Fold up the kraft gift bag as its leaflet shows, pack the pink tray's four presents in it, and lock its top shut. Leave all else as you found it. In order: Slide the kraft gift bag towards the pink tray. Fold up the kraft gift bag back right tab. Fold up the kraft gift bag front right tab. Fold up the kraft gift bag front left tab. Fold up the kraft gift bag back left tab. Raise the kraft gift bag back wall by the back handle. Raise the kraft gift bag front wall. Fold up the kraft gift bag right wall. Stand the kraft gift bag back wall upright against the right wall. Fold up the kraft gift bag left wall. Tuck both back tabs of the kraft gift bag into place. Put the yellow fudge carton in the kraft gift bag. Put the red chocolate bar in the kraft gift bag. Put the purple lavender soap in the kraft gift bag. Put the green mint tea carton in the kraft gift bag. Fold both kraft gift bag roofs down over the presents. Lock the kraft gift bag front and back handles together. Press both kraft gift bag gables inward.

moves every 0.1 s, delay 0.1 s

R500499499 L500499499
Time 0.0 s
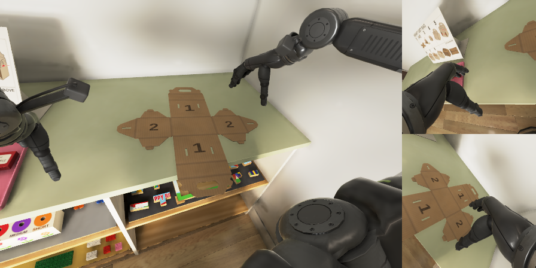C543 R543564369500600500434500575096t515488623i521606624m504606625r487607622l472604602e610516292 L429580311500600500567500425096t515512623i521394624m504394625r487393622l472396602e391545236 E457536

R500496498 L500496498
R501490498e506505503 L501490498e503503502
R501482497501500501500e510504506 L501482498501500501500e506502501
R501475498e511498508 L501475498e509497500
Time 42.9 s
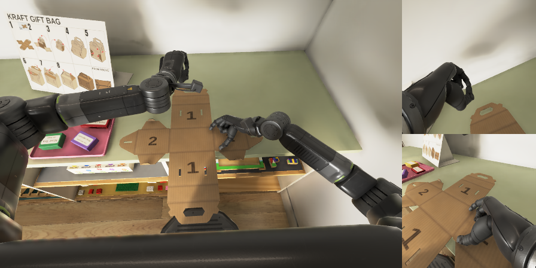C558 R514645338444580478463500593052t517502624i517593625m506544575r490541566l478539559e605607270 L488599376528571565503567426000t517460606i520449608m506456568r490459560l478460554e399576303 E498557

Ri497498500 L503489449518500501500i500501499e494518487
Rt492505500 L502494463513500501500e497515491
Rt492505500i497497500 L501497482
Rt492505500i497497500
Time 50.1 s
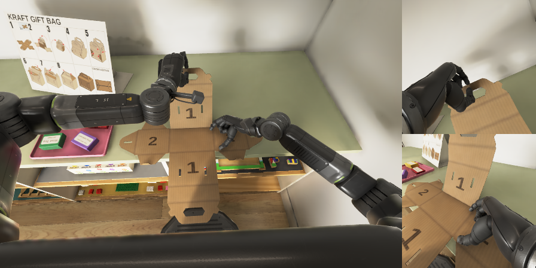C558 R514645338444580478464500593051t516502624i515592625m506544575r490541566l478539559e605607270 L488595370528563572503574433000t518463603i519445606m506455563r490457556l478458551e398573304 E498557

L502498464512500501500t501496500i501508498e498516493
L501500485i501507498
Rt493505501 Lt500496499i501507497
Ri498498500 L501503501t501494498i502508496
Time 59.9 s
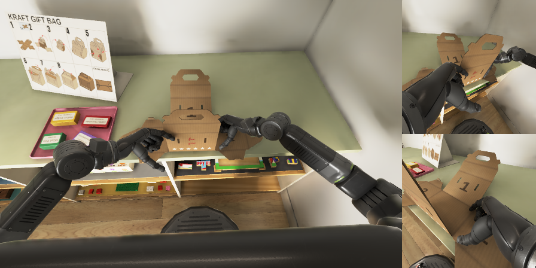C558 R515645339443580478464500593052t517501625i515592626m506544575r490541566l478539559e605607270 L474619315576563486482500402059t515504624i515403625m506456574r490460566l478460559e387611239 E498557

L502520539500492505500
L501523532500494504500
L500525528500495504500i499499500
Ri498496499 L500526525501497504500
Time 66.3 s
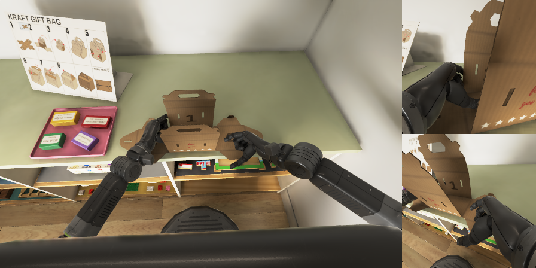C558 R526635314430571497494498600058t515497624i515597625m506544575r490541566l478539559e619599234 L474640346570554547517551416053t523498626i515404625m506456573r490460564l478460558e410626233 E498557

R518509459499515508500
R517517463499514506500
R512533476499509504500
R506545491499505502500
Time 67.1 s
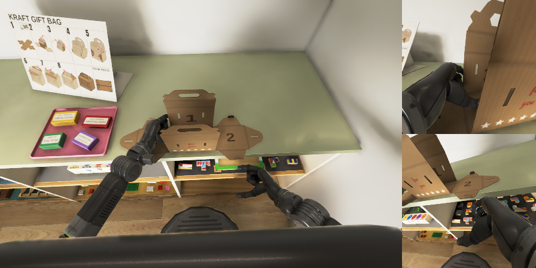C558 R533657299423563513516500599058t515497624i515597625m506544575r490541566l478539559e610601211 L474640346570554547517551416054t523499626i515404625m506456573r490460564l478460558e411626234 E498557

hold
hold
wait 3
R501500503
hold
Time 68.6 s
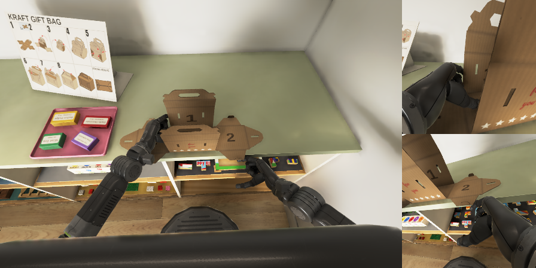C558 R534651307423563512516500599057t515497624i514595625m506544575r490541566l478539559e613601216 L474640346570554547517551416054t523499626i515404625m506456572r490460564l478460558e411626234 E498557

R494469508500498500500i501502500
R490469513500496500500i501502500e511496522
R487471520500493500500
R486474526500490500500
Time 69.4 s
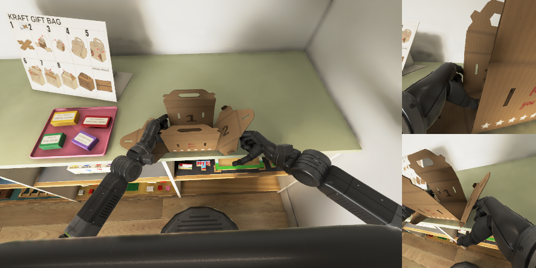C558 R526631322422562501501500600058t515497624i515597625m506544575r490541566l478539559e619600245 L474640346570554547517551416054t523499626i515404625m506456572r490460564l478460558e411626233 E498557

R483494526500499502500
R482495514500503501500
R483496504499509500500
R486497500498514500500i500499500
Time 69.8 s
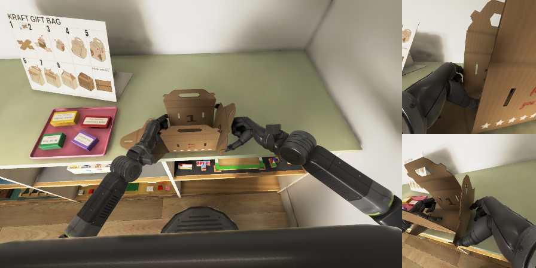C558 R519629331420560501501500600059t515497624i515597625m506544575r490541566l478539559e611608250 L474640346570554547517551416053t523498626i515404625m506456572r490460564l478460558e411626233 E498557

R488498500499517500500
R488499501500517500500
R487500502501516500500
R487501504501515500500t504501501
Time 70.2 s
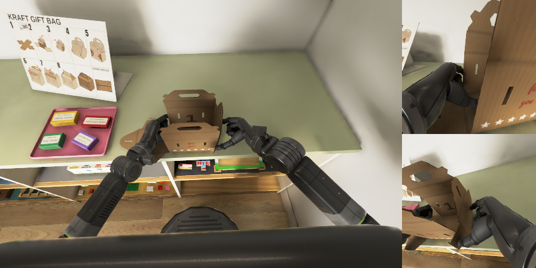C558 R514628332422561517522501597059t512496624i515596625m506544575r490541566l478539559e595621242 L474640346570554547517551416053t523498626i515404625m506456572r490460564l478460558e410626233 E498557

R490501507501513500500t505501501
R492501509500511500500
R496500509500507500500t505502501
R498500507t504503501
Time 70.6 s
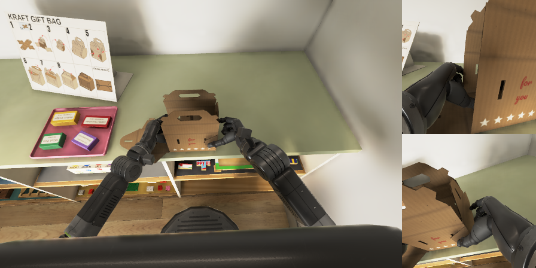C558 R511628334426560529537500593060t514495624i515596625m506544575r490541566l478539559e584626239 L474640346570553547517551416053t523498626i515404625m506456572r490460564l478460558e411626234 E498557

Rt504504501
Rt505506501
hold
Rt505506501
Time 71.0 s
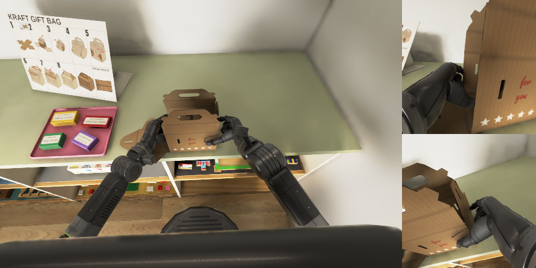C558 R511628335427560531539500592061t514494624i515596625m506544575r490541566l478539559e582627239 L474640346570553547518551416053t523497626i515404625m506456572r490460564l478460558e411626234 E498557

Rt505506501
R509500500500500500500t505500501i500506499e512495498
R527500497t505499501e531487493
R534499500498496499500t503498501e544479502
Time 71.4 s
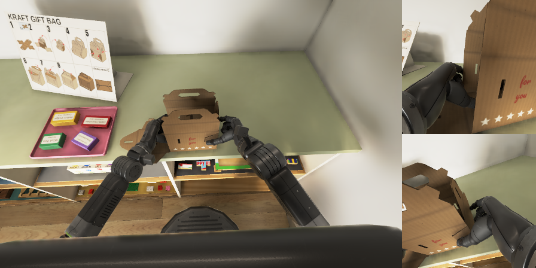C558 R512628335426560531539500592060t516495624i515598625m506544575r490541566l478539559e583627238 L474640346570553547518551416052t523497626i515403625m506456572r490460564l478460558e411626233 E498557

R525498509495490498500t498497499i500501500
R511495518493486498500t496497499
R500496521491484497500
R494496520491484497500
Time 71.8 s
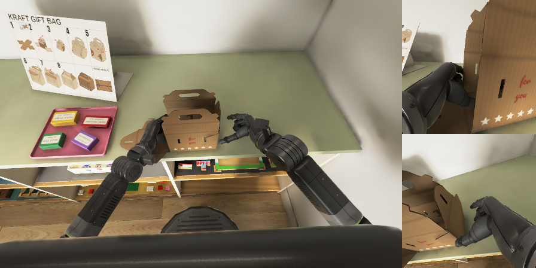C558 R522627338424564516526506596066t516492624i515602625m506544575r490541566l478539559e602615251 L474640346570553547518551416052t523497626i515403625m506456572r490460564l478460558e411626233 E498557

R492496520491484497500
R491496519492483498500
R490496519493483498500
R490497516495483500500
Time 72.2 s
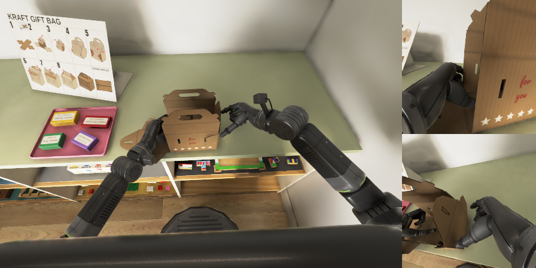C558 R519626344426567491503517599067t515491624i515602625m506544575r490541566l478539559e604608269 L474640346570553547518551416052t524497626i515403625m506456572r490460564l478460558e411626233 E498557

R490498512497482502500
R491500507499482503500
R491500503500482504500
R491500499500483504500
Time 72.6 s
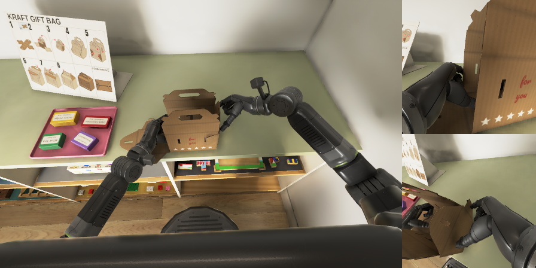C558 R515626348430565470478520596067t515491624i515602625m506544575r490541566l478539559e601606278 L474640346570553547518551416052t524497626i515403625m506456572r490460564l478460558e411626233 E498557

R491500495500484504500
R491500492500487503500
R493500491500491502500
R496501491500494501500i503498501
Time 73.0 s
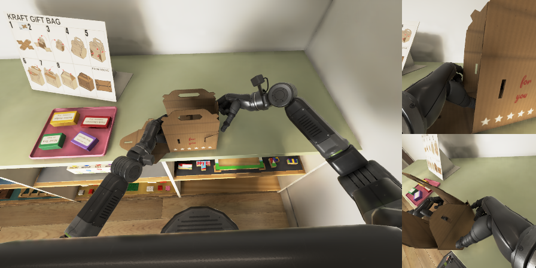C558 R513625345434562457459519589068t515491624i514604624m506544575r490541566l478539559e599606281 L474640346570553547518551416052t524497626i515403625m506456572r490460564l478460558e411626233 E498557

R498501493
R499501494
Ri502496501
hold
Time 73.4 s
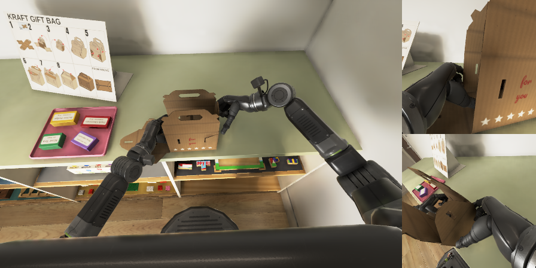C558 R512625343435561455456518588069t515491624i515605624m506544575r490541566l478539559e599606280 L474640346570553547518551416052t524497626i515404625m506456572r490460564l478460558e411626233 E498557

Ri502494502
Ri502493502
R499500500i502491502
R504500504i502490503
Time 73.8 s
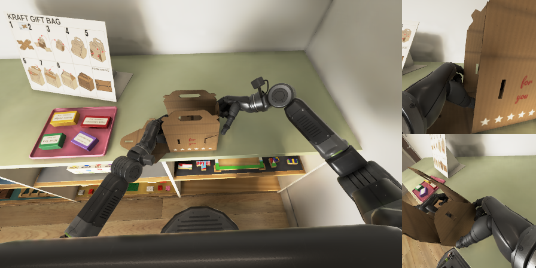C558 R512625343435561455456518588067t515491624i515603624m506544575r490541566l478539559e599606280 L474640345570553547518551416052t524498626i515404626m506456572r490460564l478460558e411626233 E498557

R510499508i502491502
R519494508i501491502 Lt493502499i500499500m500500502r500500502l501500501
R525489506 Lt492503499
R519490504i498505499 Lt491504499
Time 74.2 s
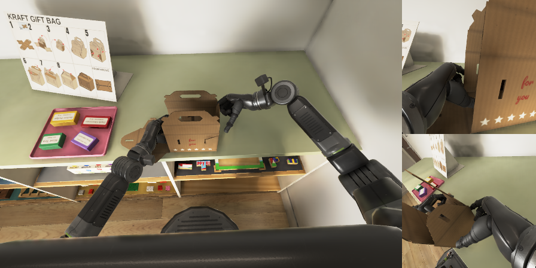C558 R516625345435561455456518588063t515491624i517593627m506544575r490541566l478539559e600605281 L474640345570553547518551416053t525498626i515404626m506456573r490460565l478460558e411626233 E498557

Ri498510498 Lt489508498
Lt488509498
R499500501i500505499 L499500501500500500500t487510497
Ri500502500 Lt486511497
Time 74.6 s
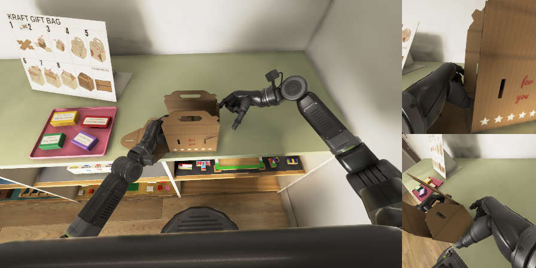C558 R521622346435561455456518588066t515491624i515601625m506544575r490541566l478539559e603603280 L474640346570553547518551416054t524499625i515403626m506456574r490460566l479460559e411626233 E498557

Lt485510497
Lt485508497
Lt484507497
Lt484507497
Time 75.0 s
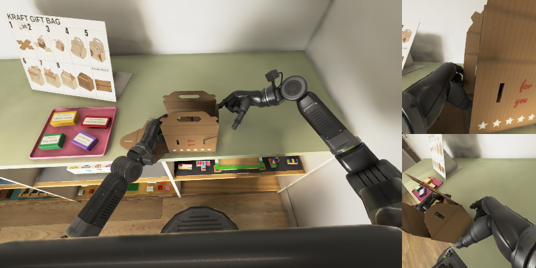C558 R521622346435561455456518588066t515491624i515601625m506544575r490541566l478539559e602603280 L474639345571552547519551416058t518503624i515403626m506456574r490460566l479460559e411626232 E498557

R507495501 L498510501499501503500t484508497
R516489502 L497516502499501504500t484508497
R517488502499500500500 L497518502499501505500
Lt481507496
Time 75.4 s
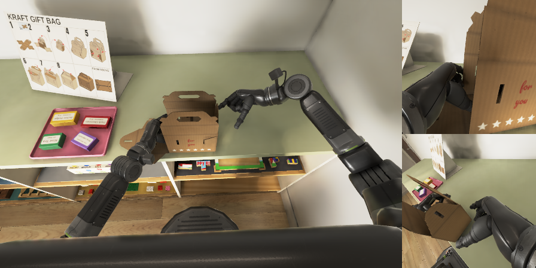C558 R525620346435561455456518588066t515491624i515601625m506544575r490541566l478539559e605601280 L474639346571553547518550415057t521502625i515403626m506456574r490460566l479460559e411626233 E498557

hold
Lt478509496
Lt477510496
Lt476510495
